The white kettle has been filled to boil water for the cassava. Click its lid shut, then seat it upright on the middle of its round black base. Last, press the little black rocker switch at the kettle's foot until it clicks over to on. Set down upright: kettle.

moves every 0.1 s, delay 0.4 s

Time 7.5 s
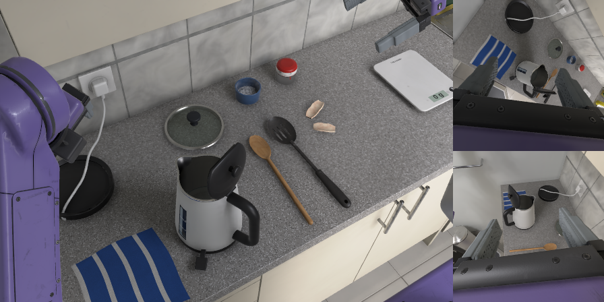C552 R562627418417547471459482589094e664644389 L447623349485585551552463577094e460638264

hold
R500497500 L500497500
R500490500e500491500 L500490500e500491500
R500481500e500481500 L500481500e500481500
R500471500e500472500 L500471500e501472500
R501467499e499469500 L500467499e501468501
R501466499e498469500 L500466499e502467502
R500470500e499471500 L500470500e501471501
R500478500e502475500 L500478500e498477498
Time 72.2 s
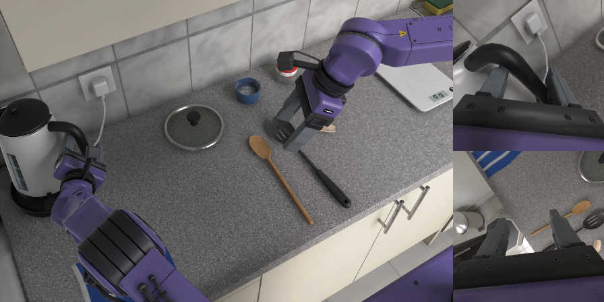C552 R531669392456590496491500600066e639612389 L422707420485520597577564499060e470640316

L494492487504506504500
L495492487504506504500
L496492487503506504500
L499493488503505504500
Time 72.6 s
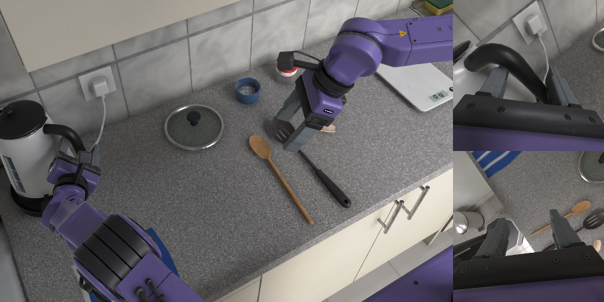C552 R531669392456590496491501600066e639612389 L420707417490518598578562497060e468641315

L502493489503504505500
L506494492
L509494493
L508494496
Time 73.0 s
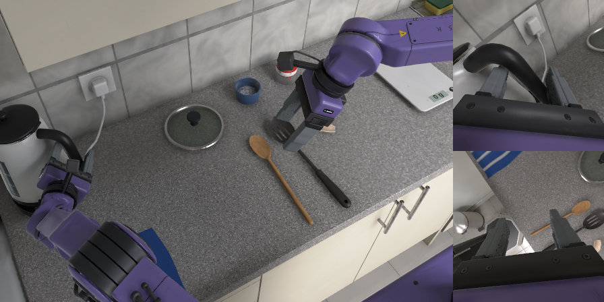C552 R531669392456590496491501600066e639612389 L418706414497516599579560493060e467643314

L506494497501501505500
hold
L502494499502501505500
hold
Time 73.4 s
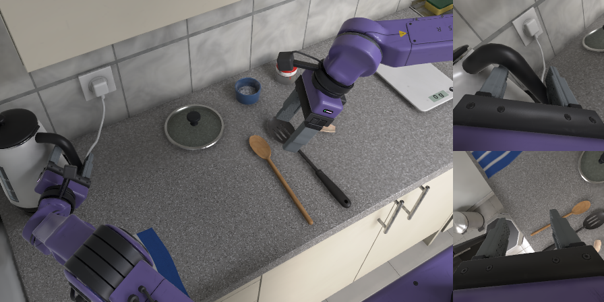C552 R531669392456590496491500600066e639612389 L419706411499514599579560492060e466643312

hold
hold
L503492500502498506500
L504490502502496507500
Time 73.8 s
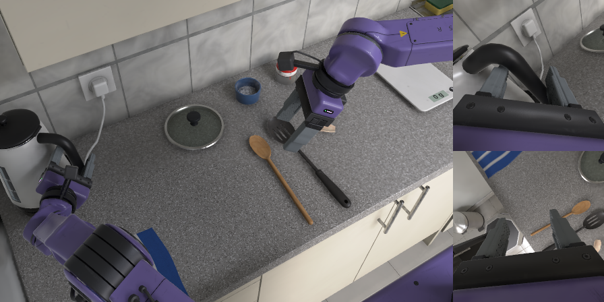C552 R531669392456590496491500600066e639612389 L420706411500515599580560491060e466642312

L504489506503493508500
L505489509503492508500
L505491512502490508500
L505493513502489507500
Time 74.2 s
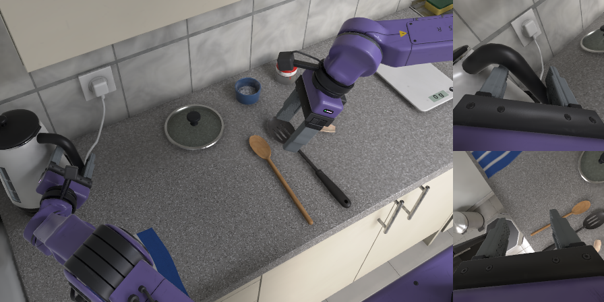C552 R531669392456590496491500600066e639612389 L420706411500514599580560492060e466642312

L505494515501487507500
L504494515501487507500
L504495515501487506500
L503495514501487506500
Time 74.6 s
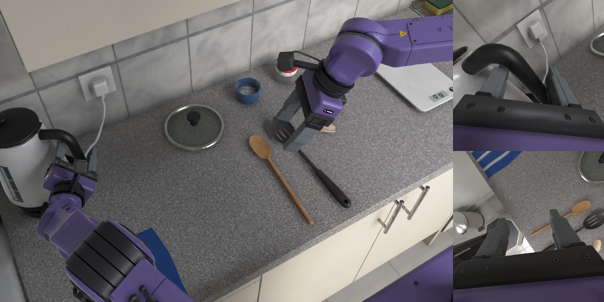C552 R531669392456590496491500600066e639612389 L420704414491512599578562499060e466640313

L502496514501487506500
L501496513500487506500
L500496513500487506500e515503516
Re500499499 L500495512500487507500e516502517
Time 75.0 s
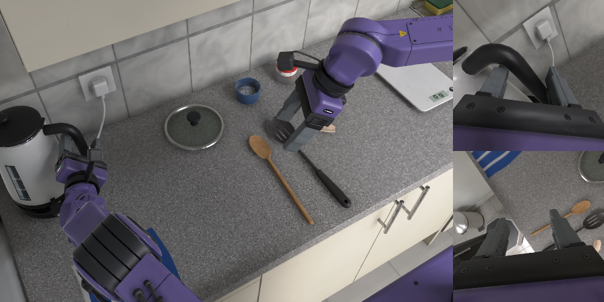C552 R531669392456590496491500600066e639612389 L421704420475511596577563513060e468640315

Re500500499 L500495512500488507500e516503517
Re500500499 L500495510499490507500e515503515
Re500500499 L501495508499492506500e513502512
Re500500499 L501495505499494506500e510501509
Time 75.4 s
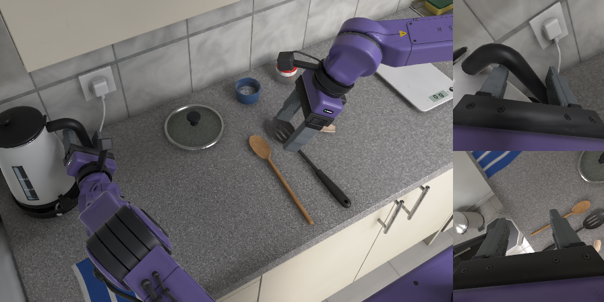C552 R531669392456590496491500600066e639612389 L420705424463510592574563523060e472642319

L501495502e507497505
Le504495503
hold
L502494499497500506500
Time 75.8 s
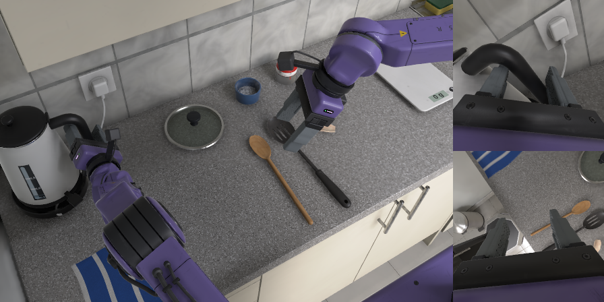C552 R531669392456590496491500600066e639612388 L420705428451509587570564533060e476644324

hold
L502494499496500506500
hold
hold
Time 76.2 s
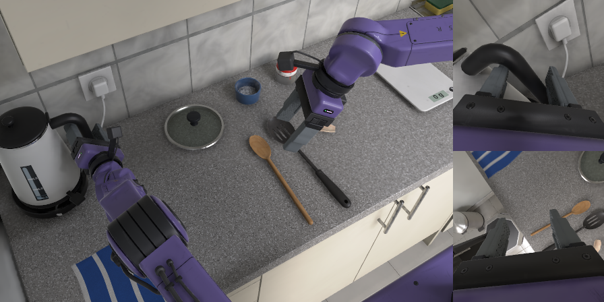C552 R531669392456590496491500600066e639612388 L420705429449508586569563535060e477644325

hold
L500495502
L498496505
L498500505
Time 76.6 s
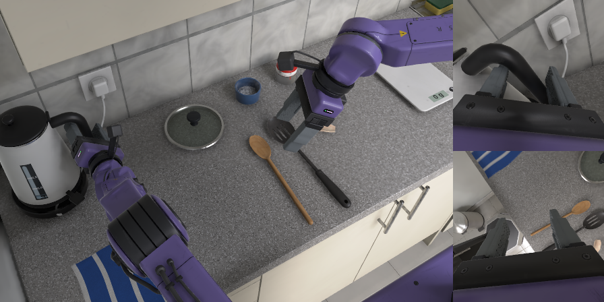C552 R531669392456590496491500600066e639612388 L420705429449510586569564534060e477644325

L499503503498500506500
L501506501
L501506499
L502505499
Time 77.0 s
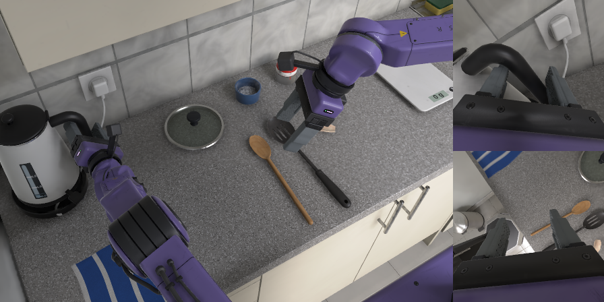C552 R531669392456590496491500600066e639612388 L419705430449510585569564533060e477645325

L502504498
hold
hold
hold
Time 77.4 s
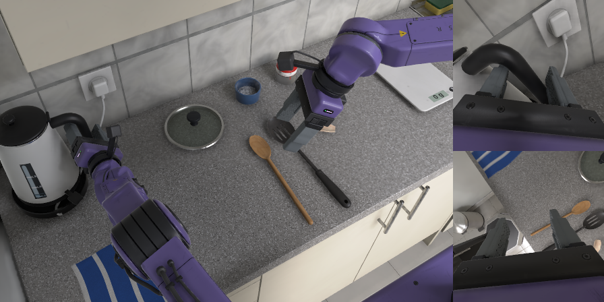C552 R531669392456590496491500600066e639612388 L418709431449510585569565533060e477649326

hold
L502491497498501505500
L503485496498502505500e500486498
L504481494498505505500e497481494
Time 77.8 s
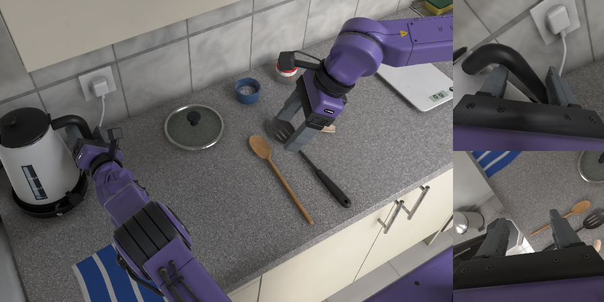C552 R531669392456590496491500600066e639612388 L418710431449510585568565533060e477651326

L505479491499508505500e495480492
L506483488499510506500e492483488
L508487487499512506500e490486487
L507490486498513506500e489489487
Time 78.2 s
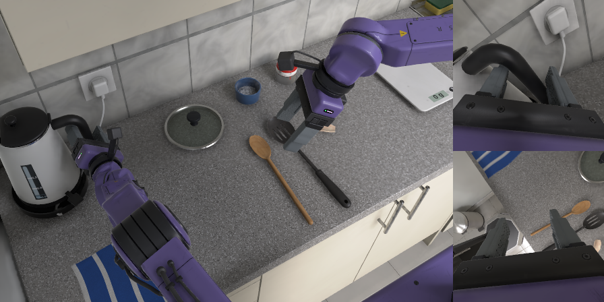C552 R531669392456590496491501600066e639612388 L419709431450511586569565532060e477650326

L507491486499514506500e489493489
L506493485499514506500e489496489
L506493485499514506500e490498490
L505493486499513505500e491499491
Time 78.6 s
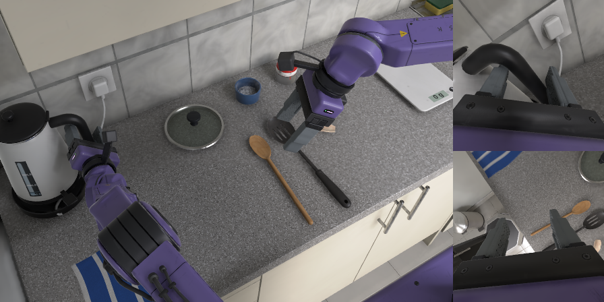C552 R531669392456590496491500600066e639612388 L420706428458511590572564525060e474644322

L505494486500513505500e492501493
L504496488500511506500e494502495
L504498489501510506500e495505498
Re500499501 L503501492e497510500
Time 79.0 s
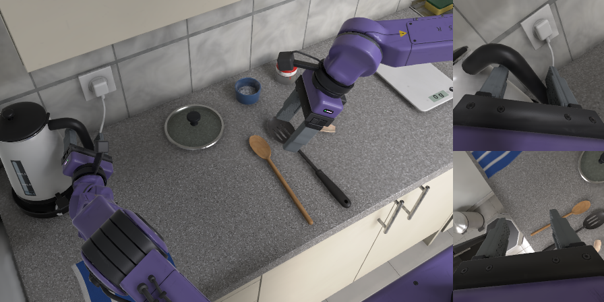C552 R531669392456590496491501600066e639612388 L422705424473512595576564514060e470642318

Re500500501 L502503495501504505500e498512502
Re500501501 L502504497e499512503
L502503498501501506500e499508502
L502500498502500506500
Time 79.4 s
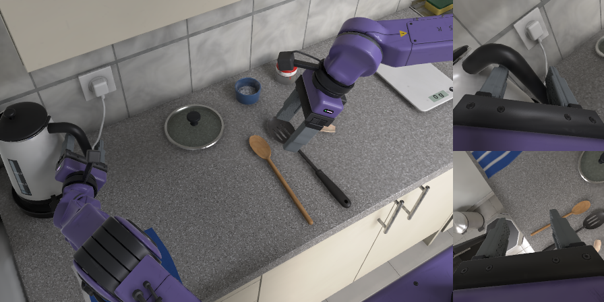C552 R531669392456590496491500600066e639612388 L423706420487513598578563502060e468642315

hold
hold
hold
L499496499500499504500
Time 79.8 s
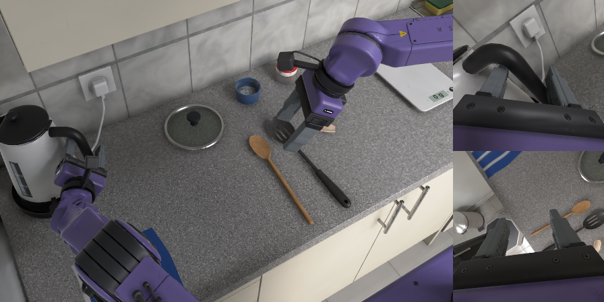C552 R531669392456590496491500600066e639612388 L423709419489512599577563501060e468645316

L497495499501498503500
L495495502501495503500
L494495505501493503500
L494496508501492505500
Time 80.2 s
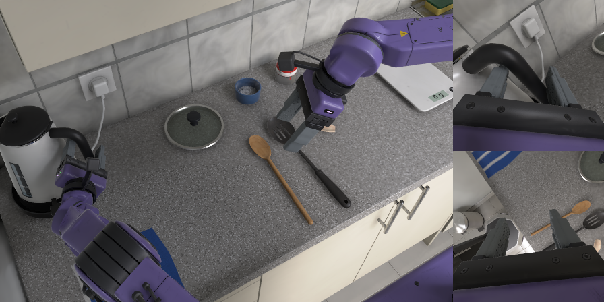C552 R531669392456590496491500600066e639612389 L423709419489511599577563502060e467646316

L495496510500491505500
L495496510500491505500
L494496510500490504500
L493496509501490505500
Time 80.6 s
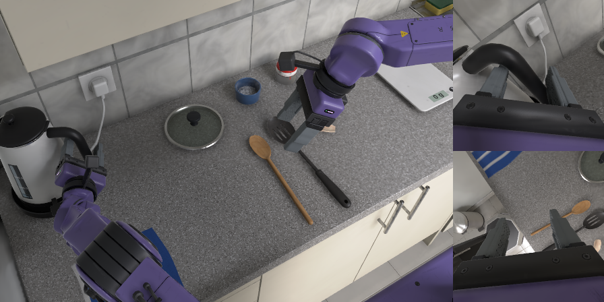C552 R531669392456590496491500600066e639612388 L421709420484511598578562506060e468646316

L493496509501490504500
L493496509501490505500
L493496509500490504500
L492496509500490505500
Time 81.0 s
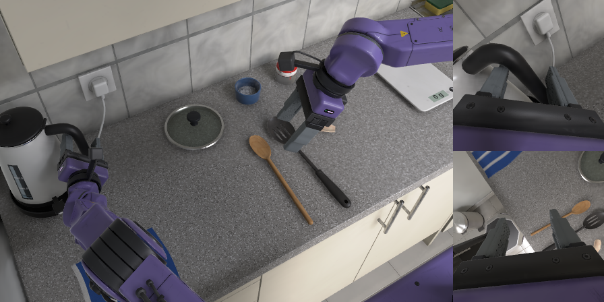C552 R531669392456590496491500600066e639612389 L419709423475511596577563513059e469647318

L492496508500491504500
L492496508500491505500
L491496508500490504500
L491496508500490504500
